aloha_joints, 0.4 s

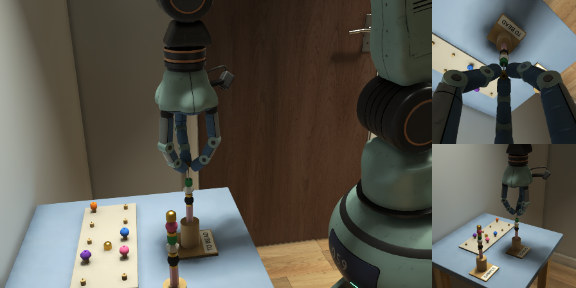R joints 7 -5 119 1 55 -94, 343 -43 161, 0 0 -100, 6 100 0, 8, tips 0 -12 146, 10 5 147, -10 6 147. Torso joints 165. Camera 515 535 434, -33 -87 -38, -93 36 0
[0.124, -0.086, 2.075, 0.026, 0.957, -1.643, 0.05, 0.000, -0.012, 0.146, 0.010, 0.005, 0.147, -0.010, 0.006, 0.147, 0.165]

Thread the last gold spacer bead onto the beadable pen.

[0.123, -0.072, 2.090, 0.026, 0.927, -1.643, 0.00, 0.000, -0.007, 0.144, 0.004, 0.001, 0.143, -0.005, 0.003, 0.144, 0.165]
